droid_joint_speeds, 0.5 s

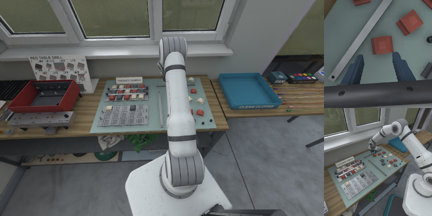R joints 22 54 82 -31 34 76, 668 -312 93, 10 -35 -93, -96 -28 0, 49. Torso joints 549. Base. Head -27 52. Camera -9 116 793, 55 -28 -79, -46 -89 0

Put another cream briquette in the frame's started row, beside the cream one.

[0.34, 0.25, -0.48, 0.40, -0.09, -1.15, 0.55, 0.000, 0.000, 0.000, 0.000, 0.00, 0.00]
